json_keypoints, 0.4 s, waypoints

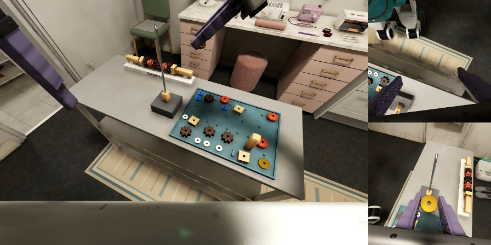R 546 -39 1078, 18 64 -75, 96 -27 -1, 39. L 300 270 1084, 0 0 -100, -11 99 0, 128. Camera 142 0 1257, 57 0 -82, 0 -100 0
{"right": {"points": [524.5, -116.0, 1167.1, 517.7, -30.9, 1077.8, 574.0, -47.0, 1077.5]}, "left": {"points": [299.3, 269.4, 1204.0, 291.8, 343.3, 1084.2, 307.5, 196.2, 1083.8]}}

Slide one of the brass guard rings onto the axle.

{"right": {"points": [538.2, -47.7, 1216.7, 555.6, 31.6, 1127.8, 574.5, 25.0, 1127.9]}, "left": {"points": [299.3, 269.9, 1204.1, 291.8, 343.6, 1084.2, 307.5, 196.4, 1084.1]}}
